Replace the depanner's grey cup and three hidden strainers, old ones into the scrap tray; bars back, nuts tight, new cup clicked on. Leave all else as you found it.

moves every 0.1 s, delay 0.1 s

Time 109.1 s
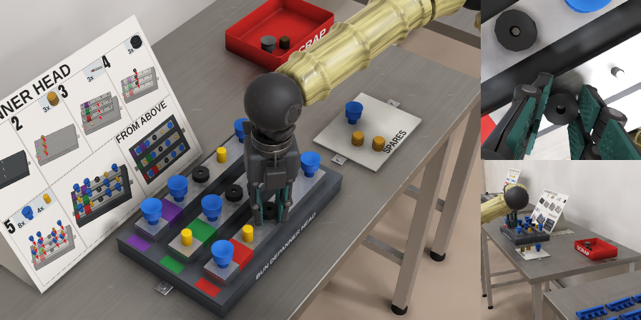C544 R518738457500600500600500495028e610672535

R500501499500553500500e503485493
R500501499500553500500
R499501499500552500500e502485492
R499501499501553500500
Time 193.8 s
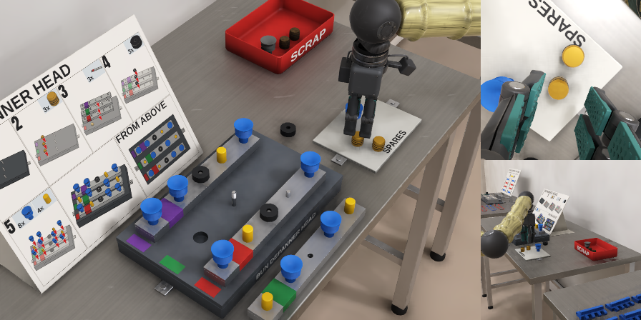C544 R562740517500600500478500402042e674709551

R501511501
R502521502
R501522502
R500516500
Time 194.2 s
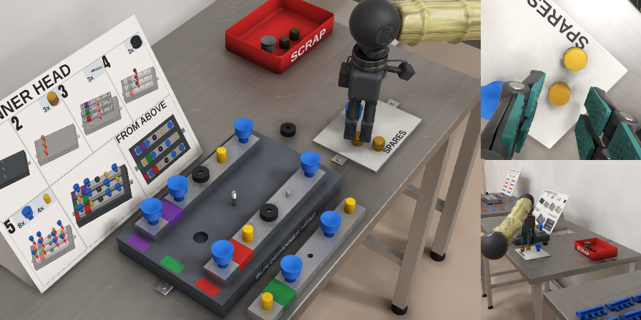C544 R562746518500600500478500402042e676712551

R500508499
hold
R500500499
hold
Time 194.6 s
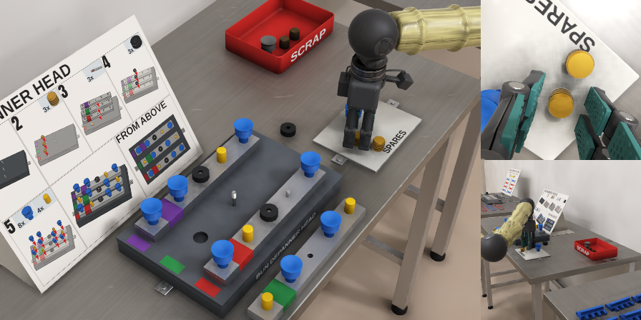C544 R562749518500600500478500402042e676712551

R500500499500500500468
hold
hold
hold
R500497500
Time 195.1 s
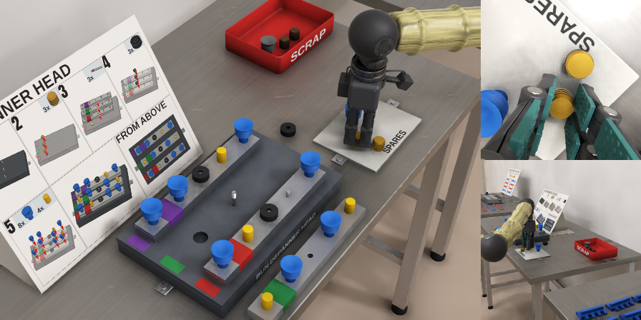C544 R562749518500600500478500402021e676712551

R500484500
R500469499
R499454498
R496447496500499500500
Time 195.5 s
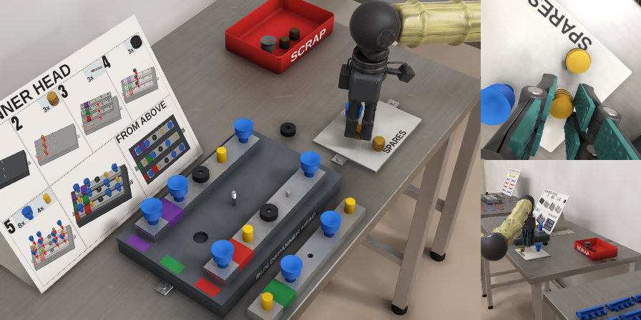C544 R562738518499600500478500402020e675709551

R485455485500493499500
R471470473500487499500e463467499
R460484464501483499500
R457495460500481500500
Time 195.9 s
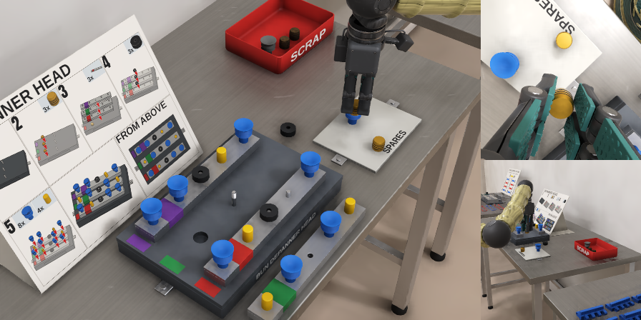C544 R551723508501600500494500400020e660694550

R456498458500479501500
R455499458499479501500e448474491
R455499458499480501500e447477489
R455500459500480501500e447479486
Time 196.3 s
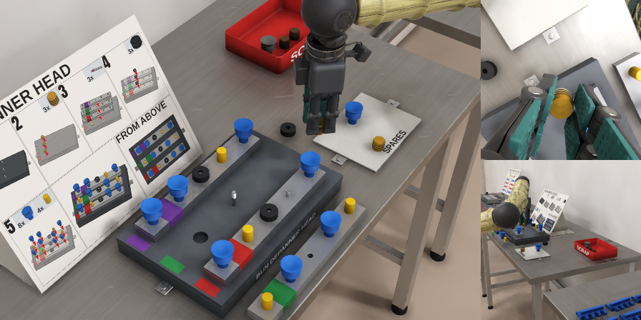C544 R532723490501600500524500403020e638682546

R455499459500479501500e446481483
R455498458499479501500e446484481
R455499459499480501500e447486480
R456500459500480501500e447489478
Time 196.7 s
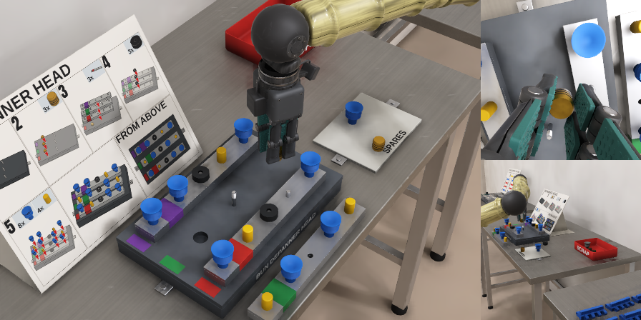C544 R513722472501600500553500415020e614674538

R455499459500480501500e447491475
R455501459500480501500e448494473
R458506461500481501500e452499474
R463515466500483501500e457504477
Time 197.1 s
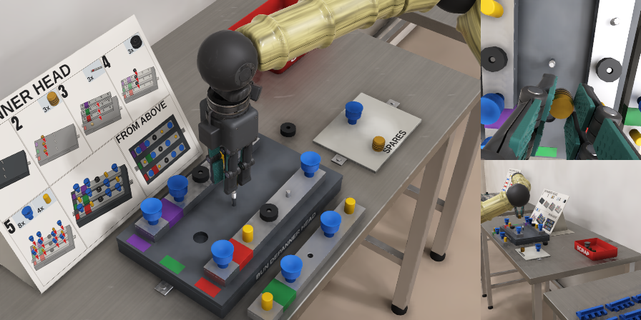C544 R497722457501600500573500431020e591671526

R477530479499489501500e473511489
R491539493e488516501
R499534501e497515506
R501522502e499509504
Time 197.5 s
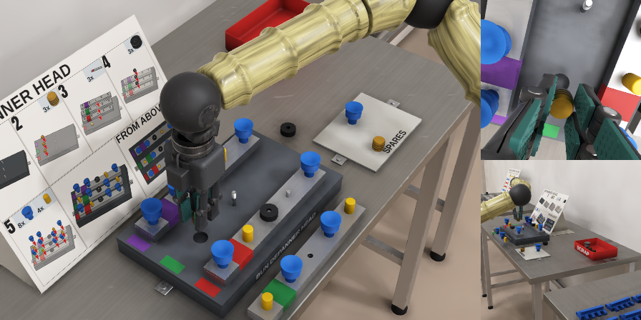C544 R489736449500600500581500442020e583676524

R501510500e500504502
Re499501500
R500500500
hold
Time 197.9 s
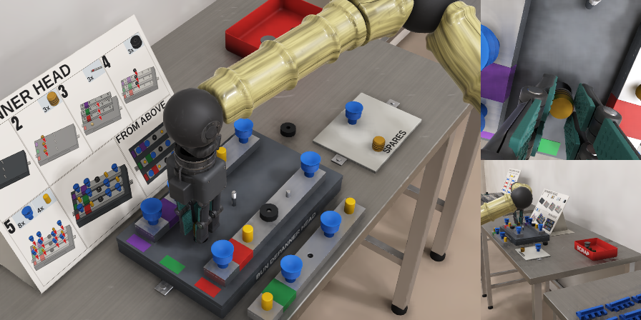C544 R489739449500600500581500441020e583677524

hold
hold
hold
R500499500
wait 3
R500504500
R500508500
R500508500
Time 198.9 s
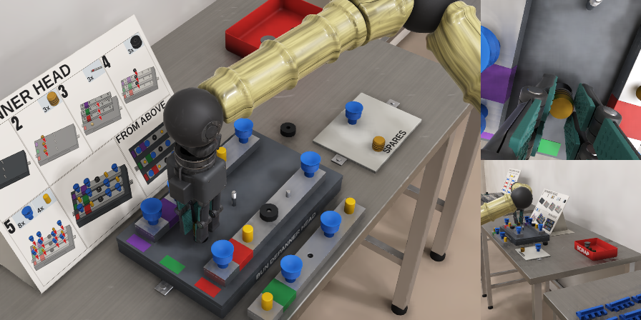C544 R489740450500600500581500441020e583678525

R500506500
R501507500
R500508500
R500505500
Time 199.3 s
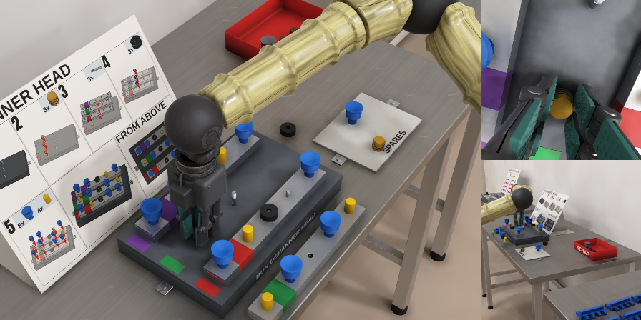C544 R489744450500600500581500441020e583679525

hold
hold
hold
R500500499501500500514
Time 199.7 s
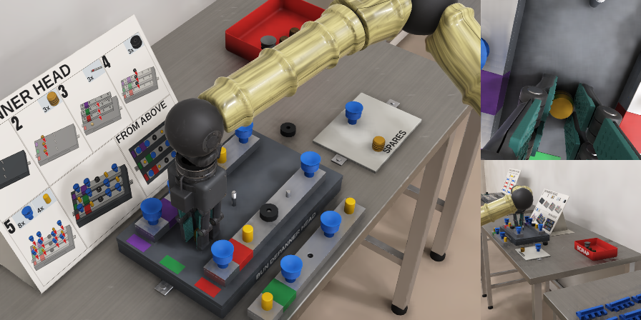C544 R489744450500600500581500441020e583679525

hold
R500500499500500500500
hold
R500498500e500503501
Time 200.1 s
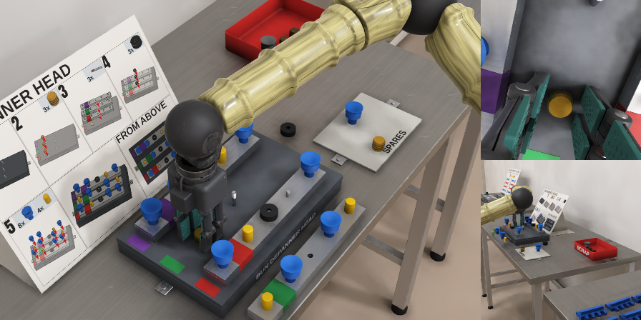C544 R489744450500600500581500441035e583679525

R500487500e501498500
R501474500500500500521e503491498
R505459499e506484496
R512454497e512481497
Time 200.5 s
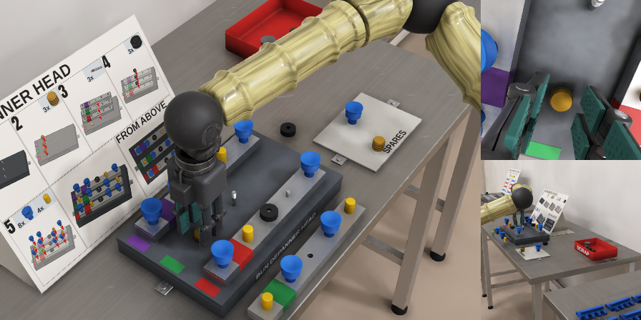C544 R489737450500600500581500441039e585675524

R530466496e522484505
R548483494e531492514
R558495494e535497518
R560499493e536499518
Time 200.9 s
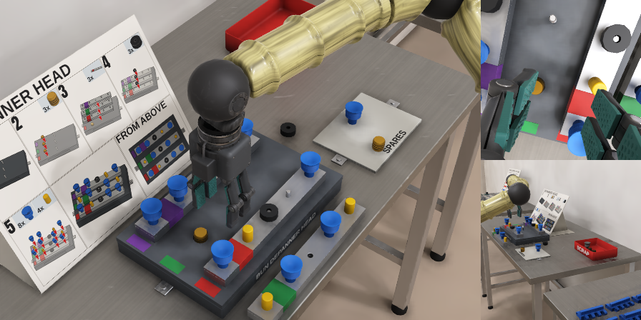C544 R504724448499600500581501441056e597671529

R559500492e535500516
R557504493e534502515
R547516495e526508514
R534529496e515512511
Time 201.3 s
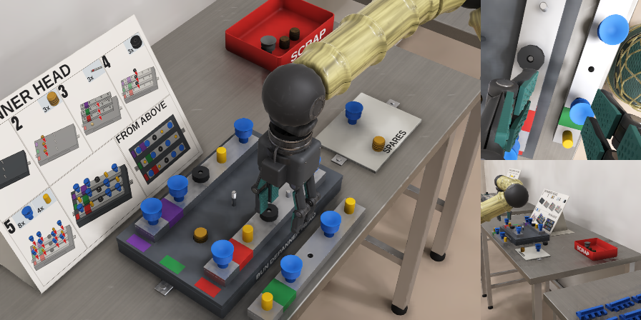C544 R529726445499600500581501441056e611672536

R517532497e505512508
R506525499e499510504
R501514500
hold
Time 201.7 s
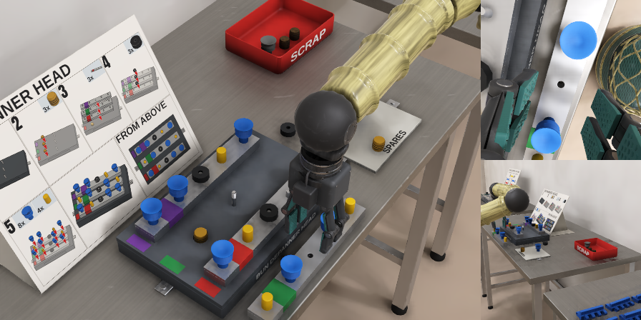C544 R536738445500600500581500441056e612676538

R500500499
hold
R500502499
R500512499500499500500
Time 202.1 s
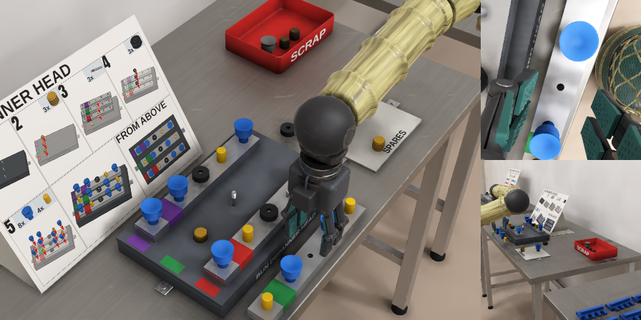C544 R536739444500600500581500442056e612676538

R499523499
R499529500e494513503
R500529500e494514504
R500523500e496510503
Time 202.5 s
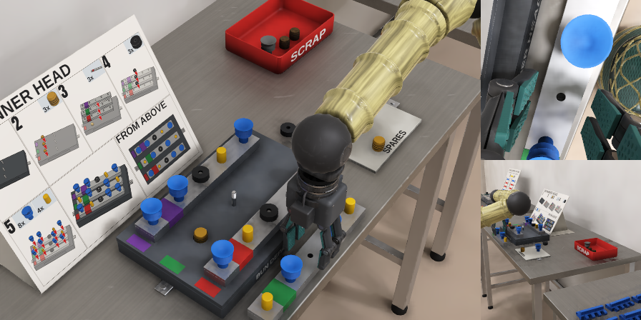C544 R535751444500600500582500442056e609681539

R500516500e498506502
R500508499e499504501
hold
hold
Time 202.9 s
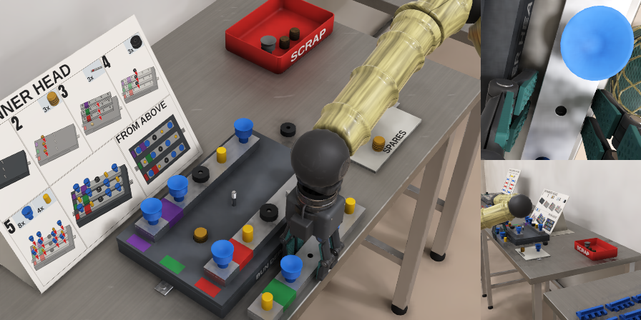C544 R535754444500600500582500442056e609683539

hold
R500500500500500500475
hold
hold
hold
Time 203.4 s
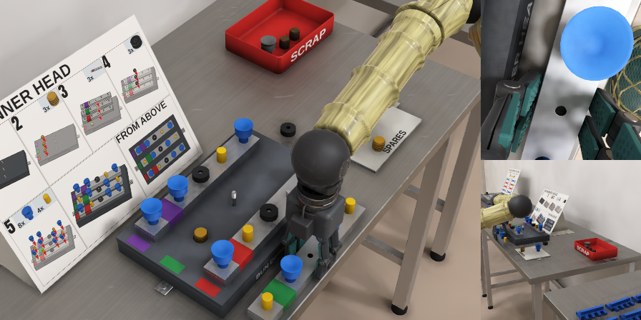C544 R535754444500600500582500442044e609683540

R500498500
R500487500
R500473499
R500458499e507484496
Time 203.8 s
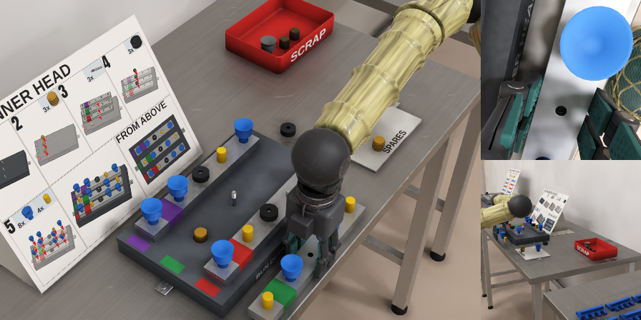C544 R535749445500600500582500442044e610680539

R500448499e507482495
R497445502e507481494
R491450506e505483494
R477468516e498493496
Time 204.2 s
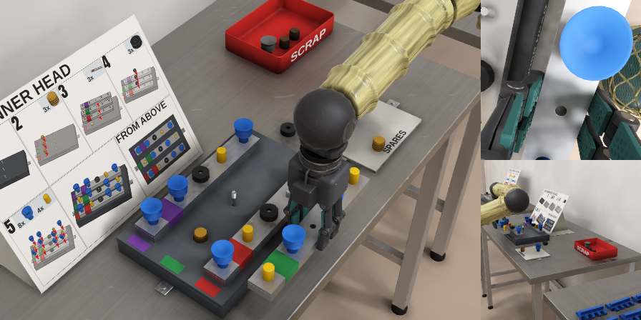C544 R534729445500600500582500442044e613673537

R463487526e491502498
R456498532e488506498
R455499533e486506497
R456498531501501501500e485505497
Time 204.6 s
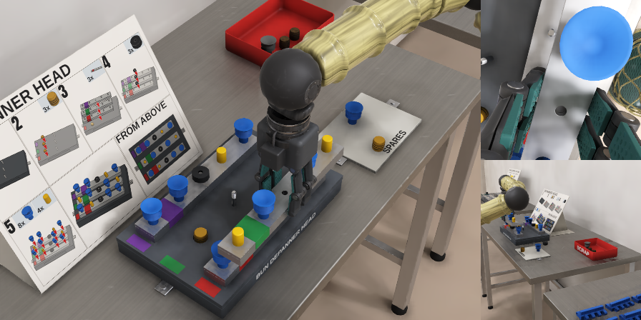C544 R516724458501600499582499442044e608675536

R458501530e484504496
R469512522e488507498
R483521513e493510501
R493521505
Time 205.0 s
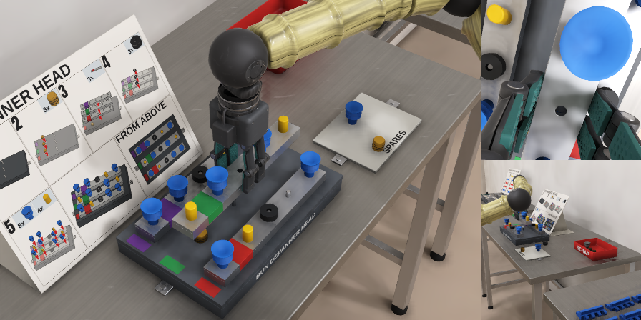C544 R503729468501600500581499442044e603678535

R498514500
R501507499
R501501499
hold
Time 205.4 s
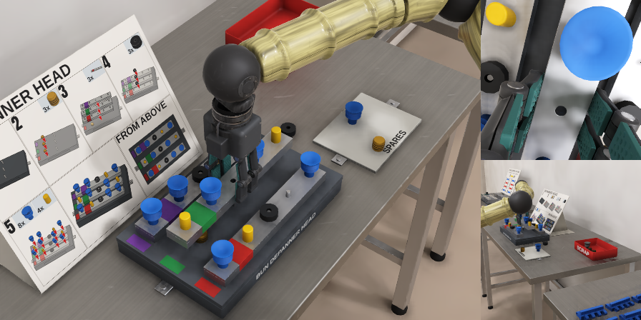C544 R502734468500600500581500442044e603679536

hold
hold
R500501499
R500505499
R500506499
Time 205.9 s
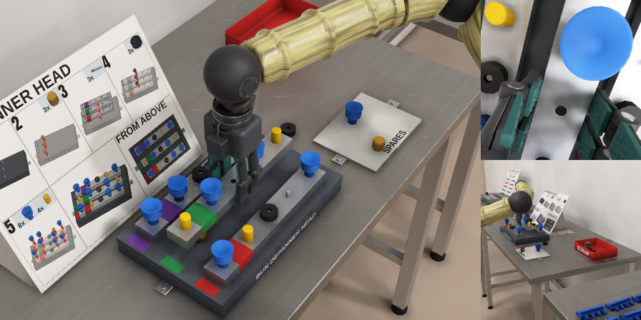C544 R502734468500600500581500442044e602680536

R500506499
R501508499
R501509499
R500506500
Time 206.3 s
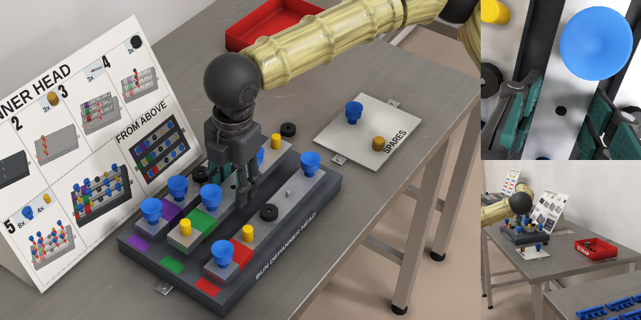C544 R502738468500600500581500442044e602681536

hold
hold
hold
hold
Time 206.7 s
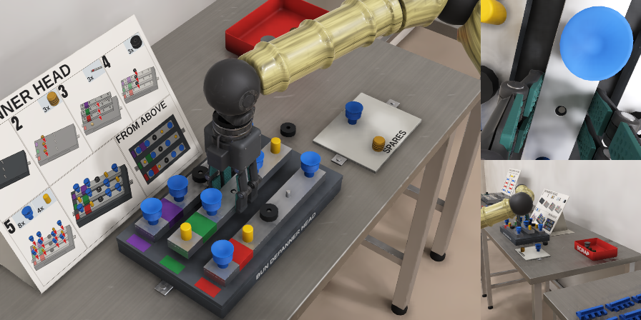C544 R502740468500600500581500442044e602681536

hold
R500502499e499505502
R500506499
R500509500
R500508499
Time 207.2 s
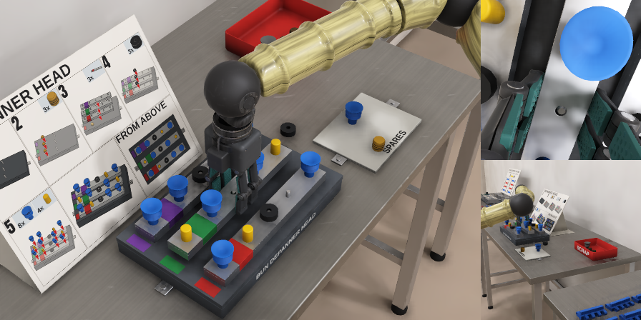C544 R502742468500600500581500442044e602683537

R501504499
hold
hold
R500499500
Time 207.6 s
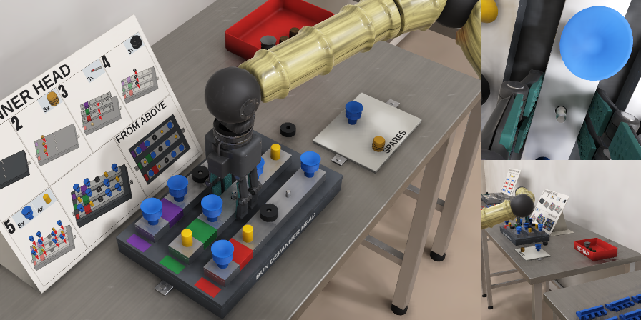C544 R502744468500600500581500442044e602683537

R500500500500500500510
hold
hold
hold
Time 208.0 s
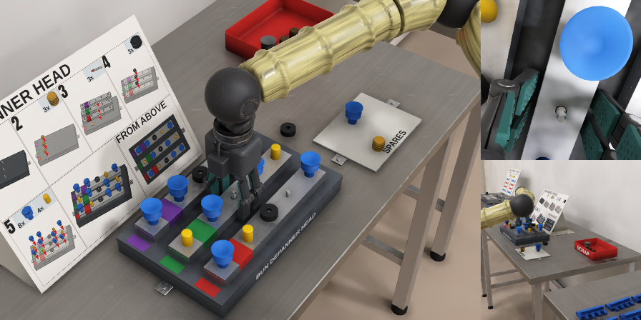C544 R502744468500600500581500442054e602683537

R500498499
R500486499
R500471501500500500492e503490497
R503457506500496500500e508487498
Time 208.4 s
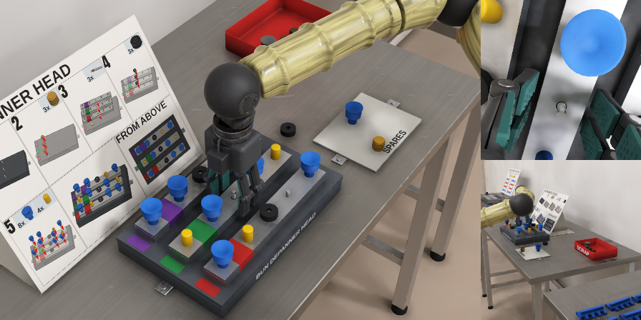C544 R502738468500600500581500442054e602681536

R508454516500490500500e515490502
R516468534500478500500e526502511
R523489550500468499500e537517520
R526499558500464499500e541524522
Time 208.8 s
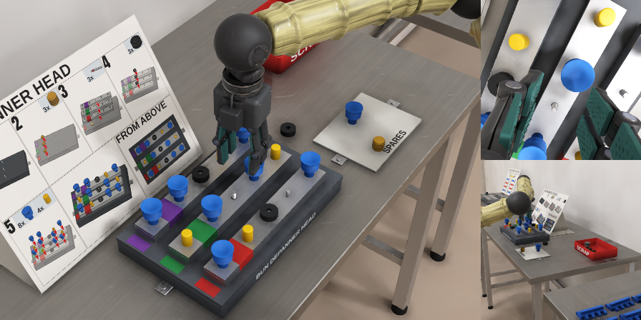C544 R510724485500600500597500475046e613682541

R527501559500463500500e542525520
R527500557501463500500e541521516
R527500558501462499500e539521514
R526501558501463499500e537522512
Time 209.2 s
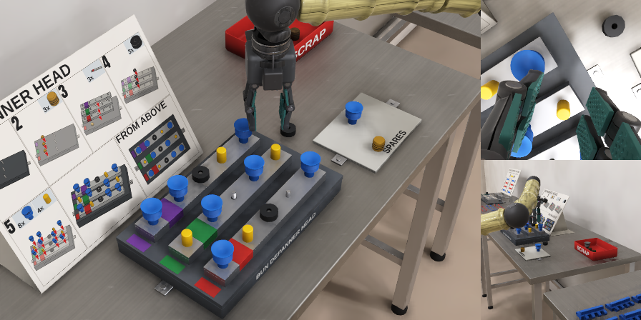C544 R521724511500600500595500531046e631692548

R525506556500465499500
R519523541500474500500
R510540523501485500500
R504542509501493499500
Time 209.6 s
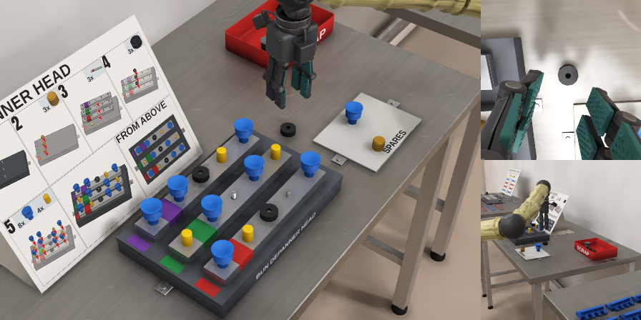C544 R528736526500600499580500560046e643700552

R501531502
R500515499
hold
hold
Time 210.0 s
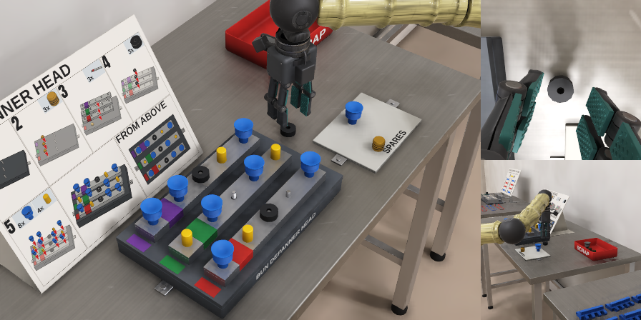C544 R528742526500600500580500561046e644703552

hold
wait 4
R500508499e500506501
R499517499e501510502
R499522499
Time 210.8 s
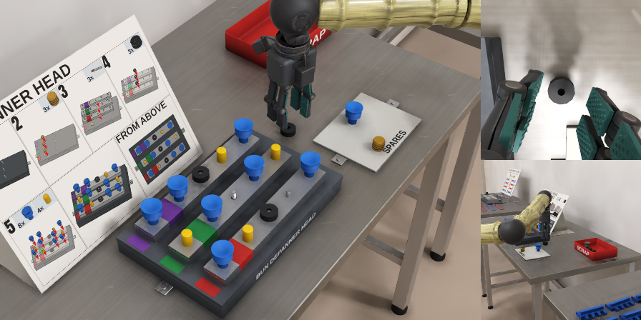C544 R528746526500600500580500561046e644705553

R500520499
R500515499
R500511499
R500506499
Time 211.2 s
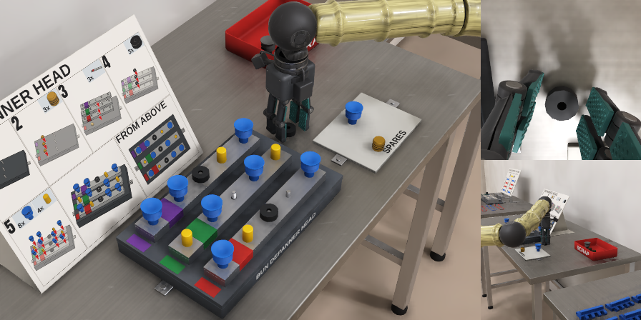C544 R528753526501600500580500561046e645707553

hold
hold
R500500500501500500471
R500500500
hold
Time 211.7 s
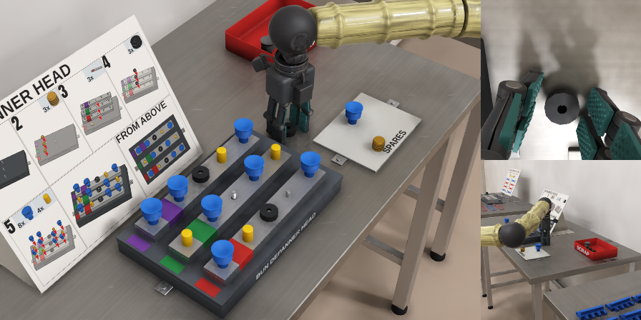C544 R528754526500600500580499561036e645707553

hold
R500497499
R500485499
R500470499
